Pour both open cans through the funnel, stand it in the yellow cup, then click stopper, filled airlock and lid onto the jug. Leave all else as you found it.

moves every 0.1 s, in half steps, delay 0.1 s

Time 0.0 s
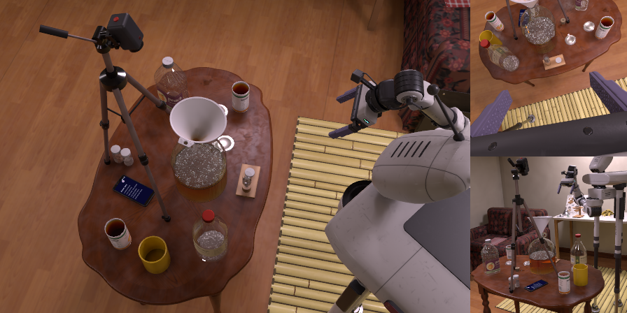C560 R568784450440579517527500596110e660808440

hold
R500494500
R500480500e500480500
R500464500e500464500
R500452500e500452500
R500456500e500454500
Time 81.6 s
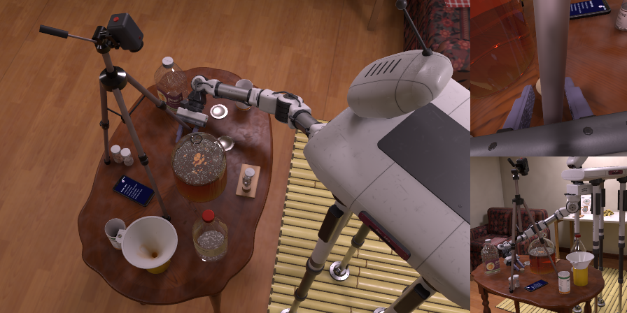C560 R452905504470549418406500534041e546857509

R508478539504514499500
R508478541504516499500
R510476541504516499500
R514474538504516497500
R515472534504518499500
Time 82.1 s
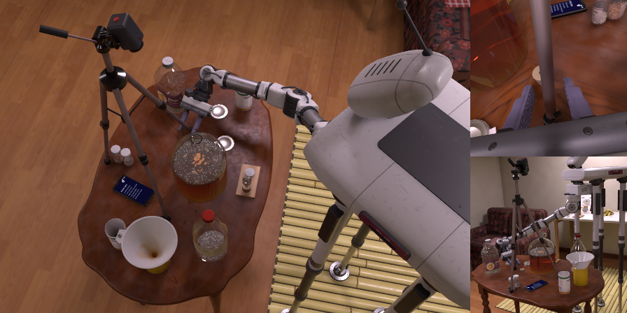C560 R454900514461553425411500546041e553855513

R523466530502522500500
R530462527502528500500
R539462512500536500500
R543468491498540500500
R539482470496542503500
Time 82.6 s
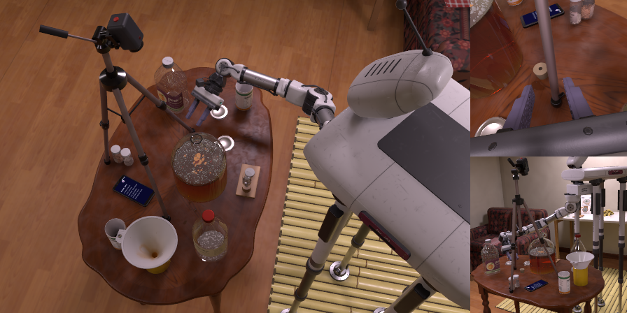C560 R462891520444554437425500566041e571856515

R528496456495542505500
R514512450493540507500
R502520453495536507500
R492526459497532507500
R483526467499528504500
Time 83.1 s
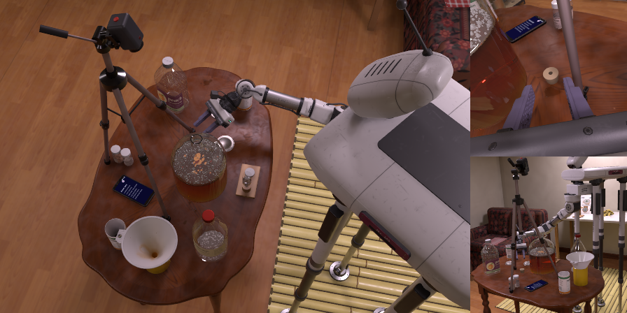C560 R466893509423550460454500589041e596870503

R476528474498524502500
R474528481500520500500
R471528486500516498500
R473522489500512498500
R482514493
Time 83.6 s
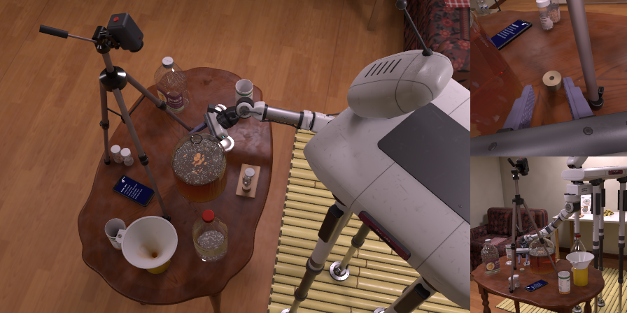C560 R459900504417550473470500595041e595874499

hold
hold
hold
R491508498502498498500
R481514496503494495500
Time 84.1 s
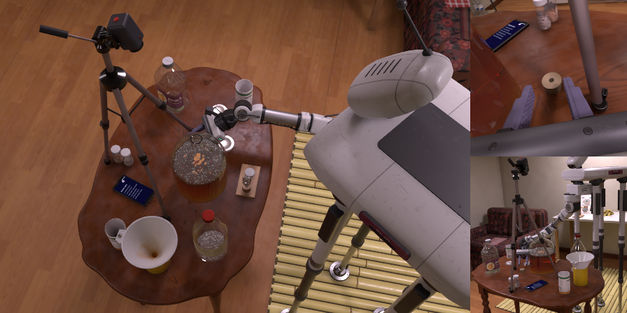C560 R458901504417550474470500596041e595874499

R474520495503494495500
R473520495501494496500
R474520495501494496500
R476516495501494496500
R485510497502496498500
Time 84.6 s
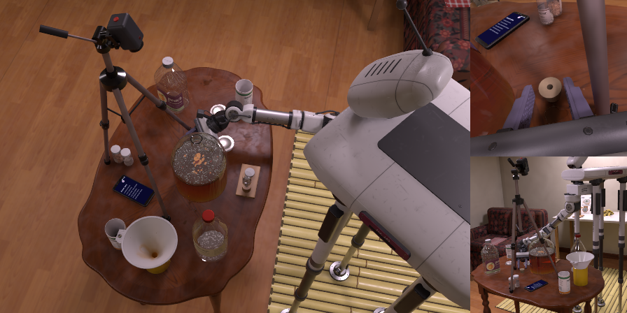C560 R452905502421554470465500594041e588873502

hold
hold
hold
R500500500500500500460
hold
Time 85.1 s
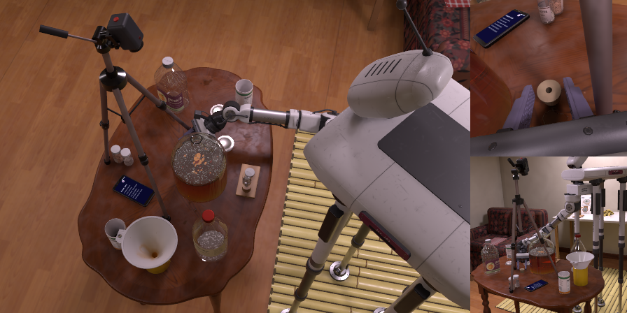C560 R450906502422554470464500593041e585873503

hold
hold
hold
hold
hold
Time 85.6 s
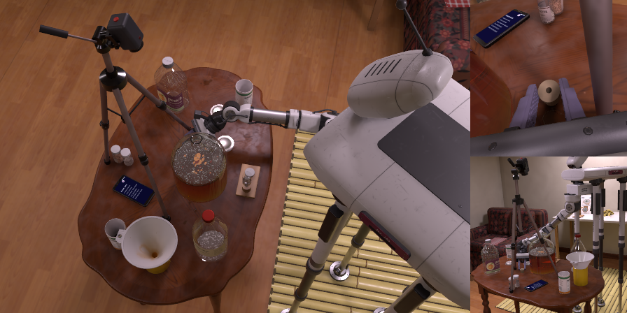C560 R450906502422554470464500593030e585873503

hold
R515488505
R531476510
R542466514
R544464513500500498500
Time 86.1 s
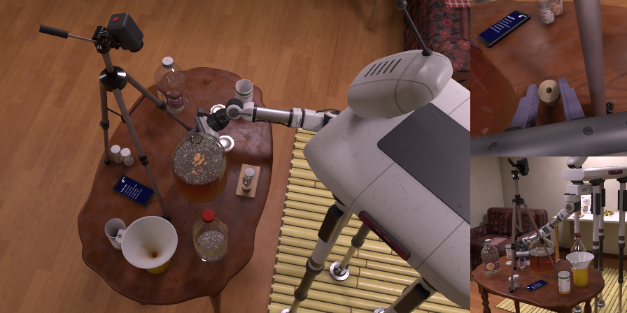C560 R454903503421554470464500593030e588872503

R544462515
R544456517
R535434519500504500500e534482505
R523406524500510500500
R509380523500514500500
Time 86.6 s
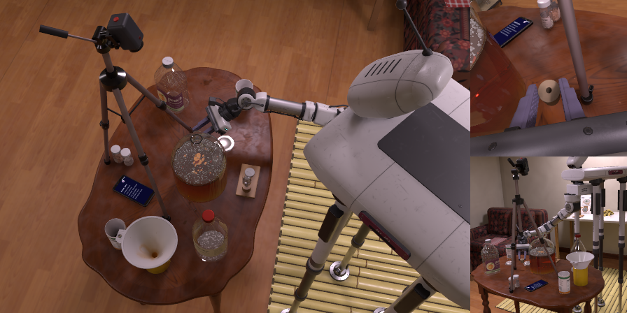C560 R464890508421555472466500594029e598868504

R502366520500516500500
R498360509500518500500
R495358497498520500500
R490360482500522502500
R481364469500524502500
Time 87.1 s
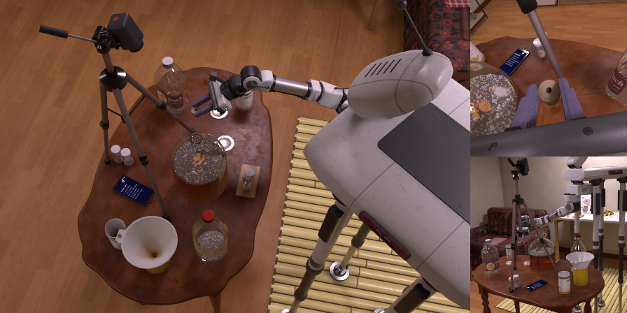C560 R465856510418555484481500598029e599853513

R475378460500522500500
R471392459498518500500
R473416467500514502500
R479442476500508502500
R489470488
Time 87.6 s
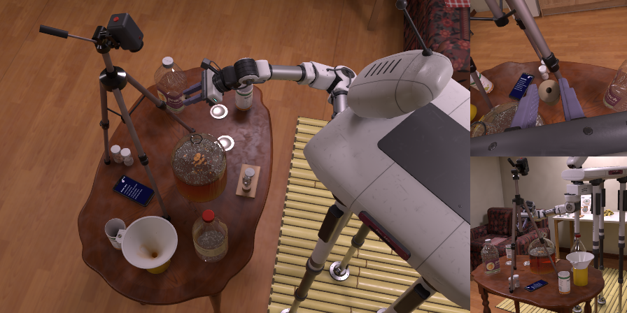C560 R459829501416555498497500600029e588836522

R497490496
hold
hold
hold
hold
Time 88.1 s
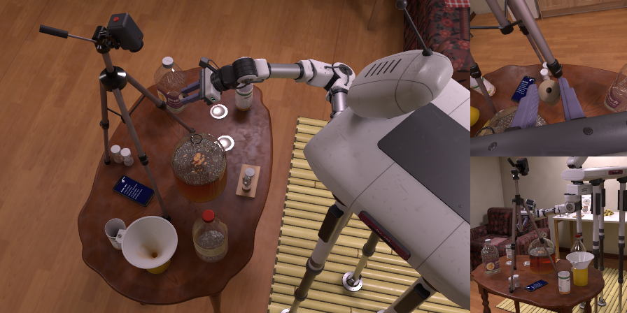C560 R458827500416554498498500600029e586834523

B492500500
B477500500
B460501500
B448501500
B441501499
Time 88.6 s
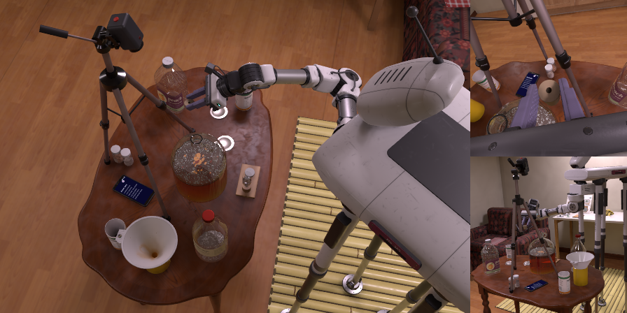C560 R466827490416554498498500600029e594834513

B439500499
B443500499
B453500500
B467501500
B484500500
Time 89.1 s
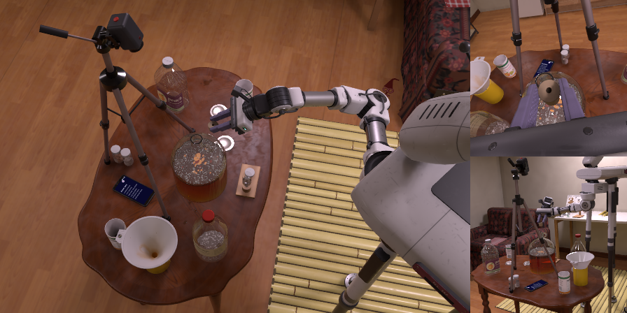C560 R483827472416554499498499600029e610834496

hold
hold
hold
hold
hold
